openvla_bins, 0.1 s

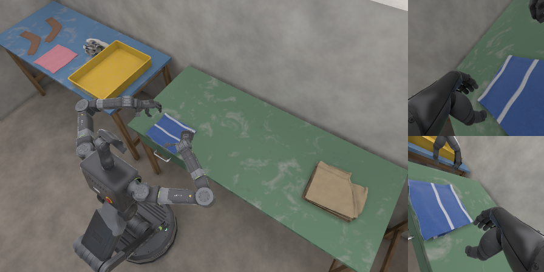R -111 33 1801, 6 37 93, 1 -93 37, 52, tips 15 13 125, 21 80 126, 4 80 126, -12 81 122, -27 83 110. L -326 -151 1937, 21 48 85, -87 48 -6, 54, tips 15 -12 124, 21 -81 125, 4 -82 125, -13 -82 122, -28 -85 109. Base. Camera 2458, -6 -55 -83

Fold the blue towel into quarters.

125 129 132 127 124 120 140 128 128 128 128 128 128 128 128 128 128 128 128 128 128 128 142 131 128 126 128 134 146 128 128 128 128 128 128 128 128 128 128 128 128 128 128 128 128 128 128
